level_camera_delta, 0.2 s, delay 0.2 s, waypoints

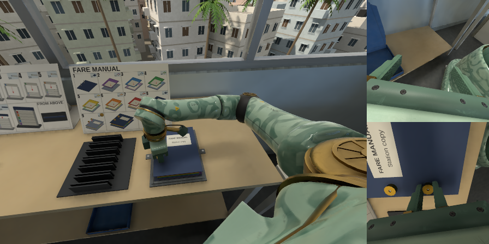R -85 448 291, -1 100 0, 29 1 -96, 22. L -356 689 -21, 55 48 68, 78 -1 -62, 110. Base. Head -37 43. Camera 1304, 0 69 73, 100 0 0

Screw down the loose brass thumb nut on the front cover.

R499500501500438500509 L500500500 B500500500
